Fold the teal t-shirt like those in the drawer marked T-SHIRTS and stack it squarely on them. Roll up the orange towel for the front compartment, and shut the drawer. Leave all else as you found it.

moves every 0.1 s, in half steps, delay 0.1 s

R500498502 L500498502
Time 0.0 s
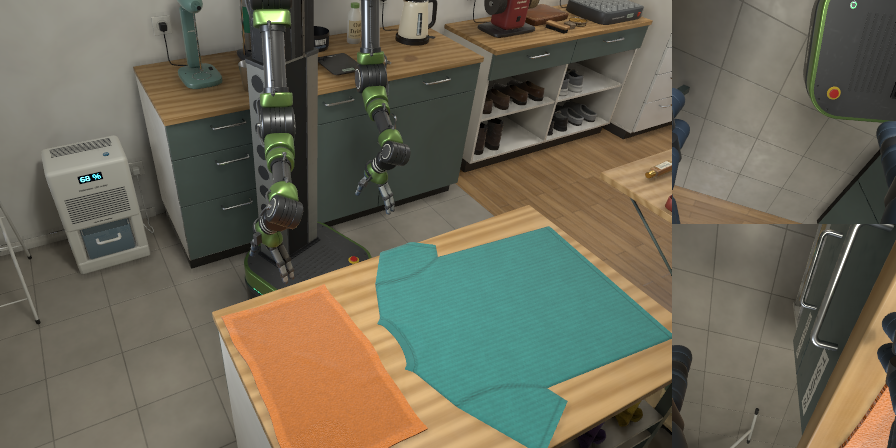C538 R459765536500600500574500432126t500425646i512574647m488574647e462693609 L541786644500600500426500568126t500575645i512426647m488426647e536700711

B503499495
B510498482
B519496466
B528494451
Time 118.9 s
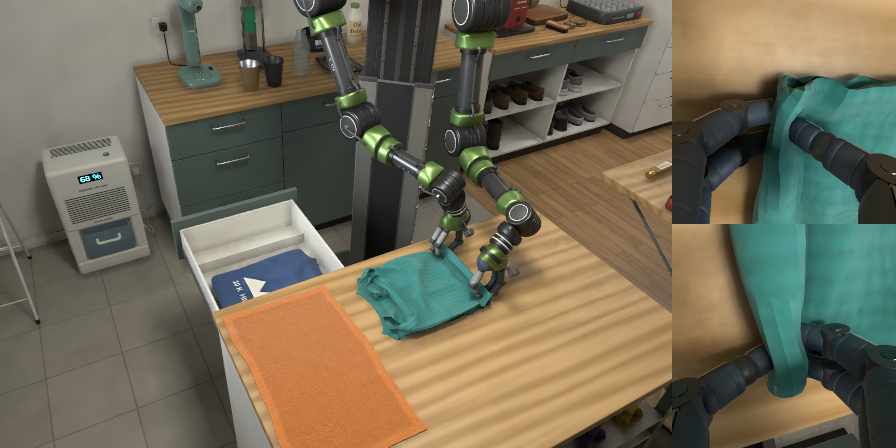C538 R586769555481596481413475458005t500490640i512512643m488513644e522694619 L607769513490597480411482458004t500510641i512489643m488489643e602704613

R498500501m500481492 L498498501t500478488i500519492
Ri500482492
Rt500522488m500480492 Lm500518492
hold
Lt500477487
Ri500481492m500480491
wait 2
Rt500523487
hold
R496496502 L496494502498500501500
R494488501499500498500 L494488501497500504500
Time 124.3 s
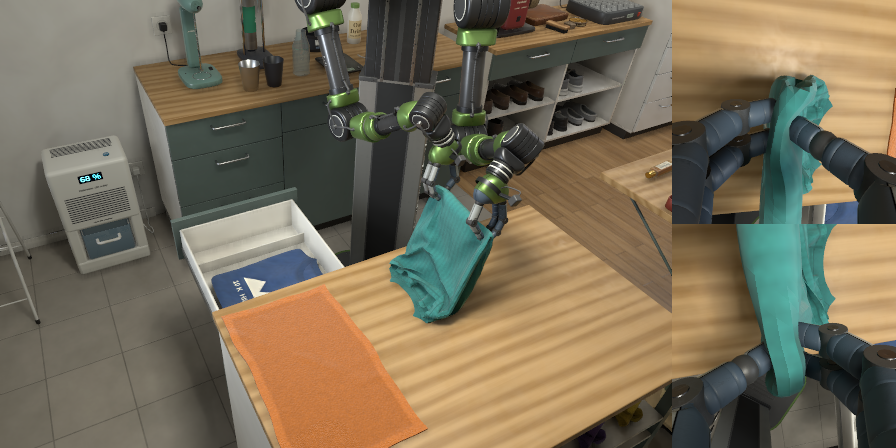C538 R575710550497596471410485459005t500490642i512512644m488512644e514695620 L595710507497596472410485459003t500510641i512489644m488490643e601701606

R497434504e502444495 L497434504e502444495
R499436503e503444496 L498438501e500444496
R499442503e501444497 L498444501e500446500
R499442503e501444497 L498444501e500446500
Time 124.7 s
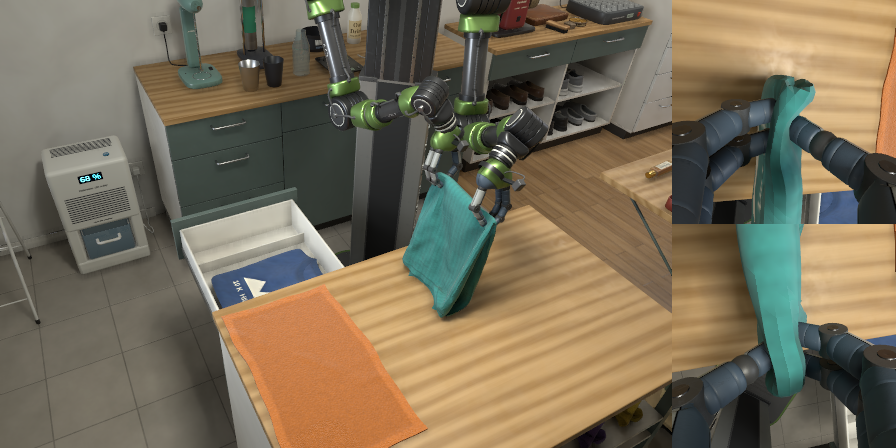C538 R575700550497596471410485459005t500490642i512512644m488512644e515686619 L595700508497596472410485459003t500510641i512489644m488490643e601692605

R497444504e499446498 L499444503e500446500
R497444504e499446498 L499444503e500446500
R497446504e499446498 L497444504e500446500
R497446504e499446498 L497444504e500446500
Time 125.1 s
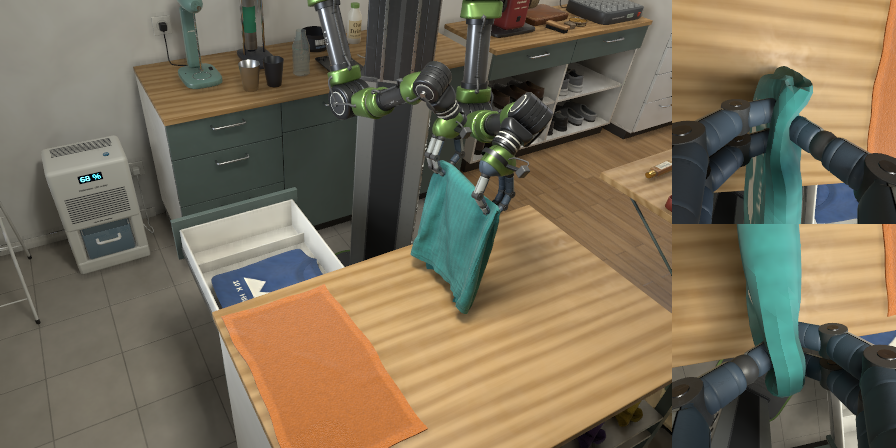C538 R575691550497596471410485459005t500490642i512512644m488512644e515676619 L595691507497596472410485459003t500510641i512489644m488490643e601683605

R499450503e499446498 L497448504e499446503
R499458503e496448502 L499456503e498446505
R499472503e496462502 L499472503e498462505
hold
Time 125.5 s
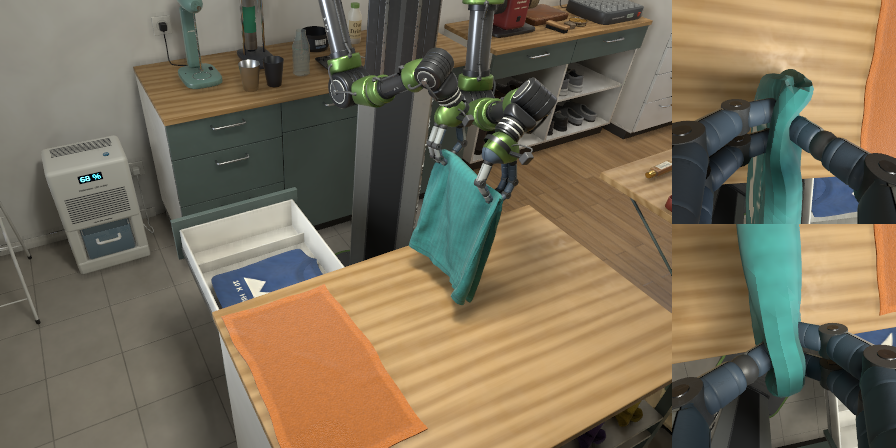C538 R575683550497596471410485459005t500490642i512512644m488512644e514668619 L595683507497596472410485459003t500510641i512489644m488490643e601674605

R497494504
hold
hold
hold
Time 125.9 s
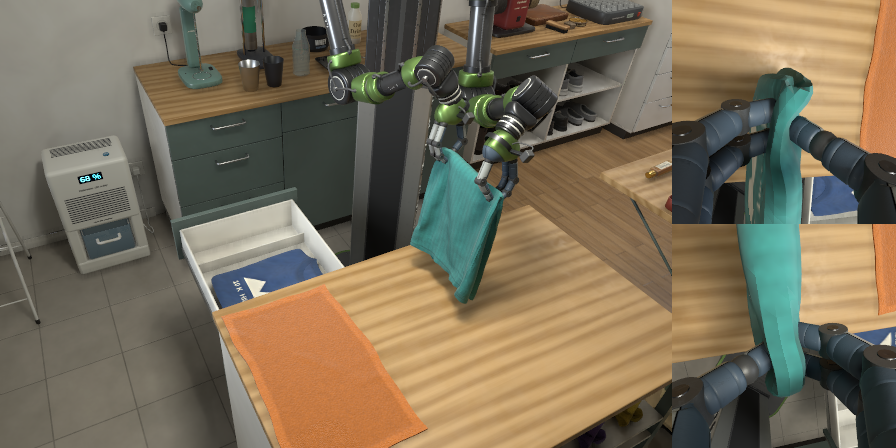C538 R575682550497596471410485459005t500490642i512512644m488512644e514665620 L595682508497596472410485459003t500510641i512489644m488490643e601671606

hold
hold
hold
hold
hold
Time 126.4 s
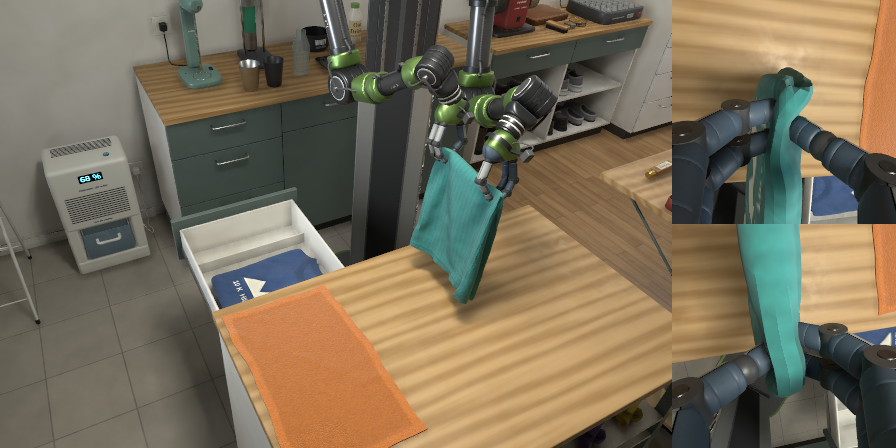C538 R575682550497596471410485459005t500490642i512512644m488512644e514665620 L595682508497596472410485459003t500510641i512489644m488490643e601671606

hold
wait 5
B500499500
B499493500
B497483500
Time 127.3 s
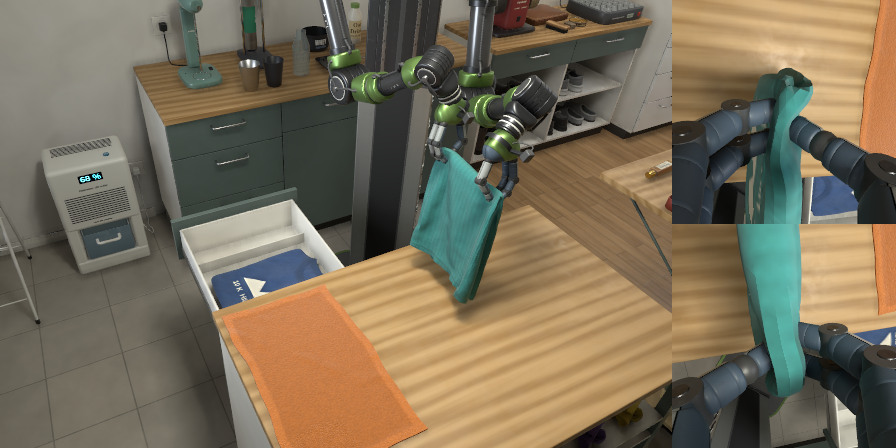C538 R575682550497596471410485459005t500490642i512512644m488512644e514665620 L595682507497596472410485459003t500510641i512489644m488490643e601671606

B496472500
B494462500
B493454500
B491446500
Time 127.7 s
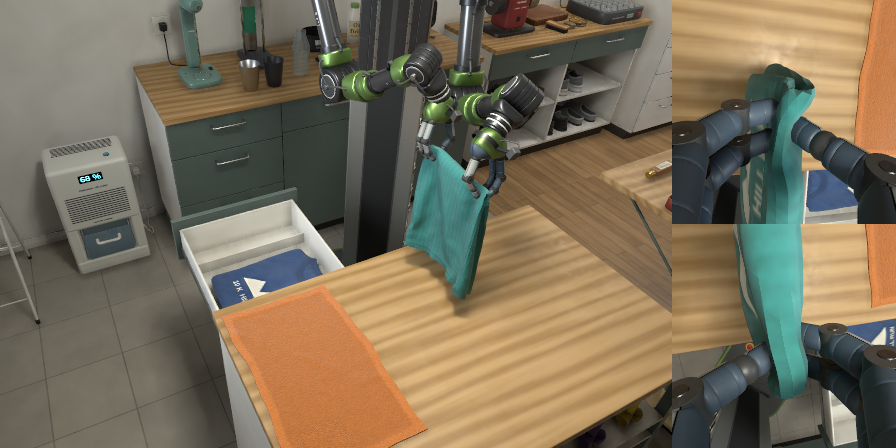C538 R565682553496596472410484459005t500490642i512512644m488512644e504665624 L586682511496596472410485459003t500510641i512489644m488490643e591671610

B491440500
B490436501
B490434501
B489433500
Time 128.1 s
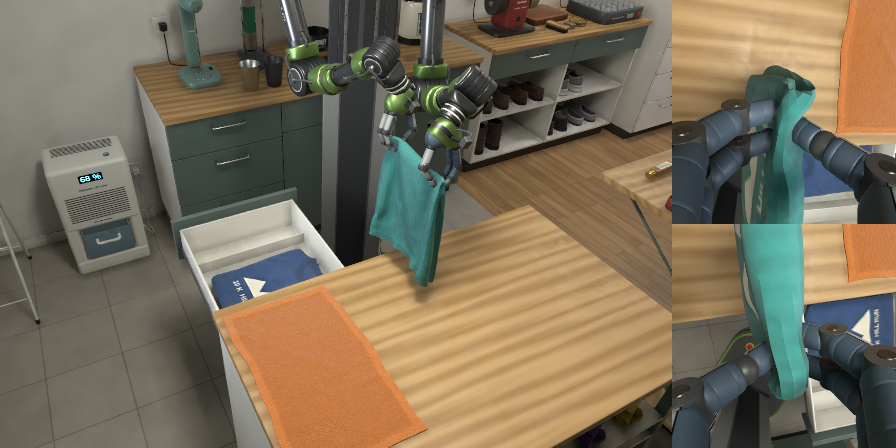C538 R541682564497596471410485459005t500490642i512512644m488512644e480665634 L562682522497596472410485459003t500510641i512489644m488490643e568671620

B490434500
B490436500
B491440500
B491446500
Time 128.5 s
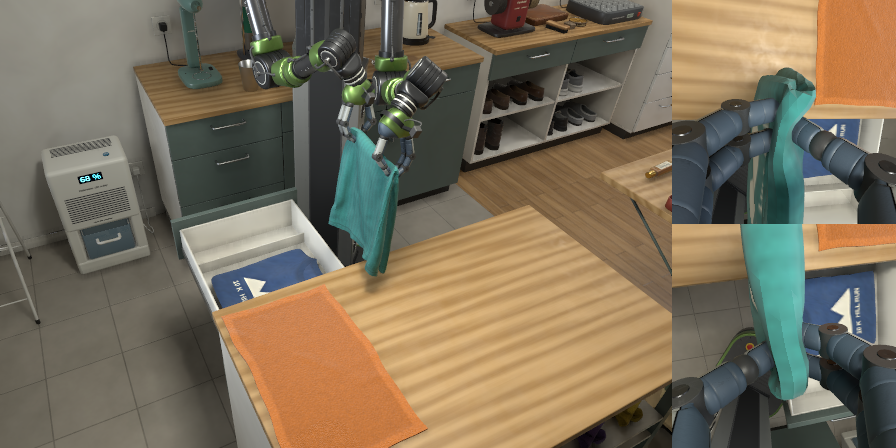C538 R514682575497596471410485459005t500490642i512512644m488512644e454665645 L535682533497596472410485459003t500510641i512489644m488490643e541671631

B493453500
B494462500
B495471500
B497482500
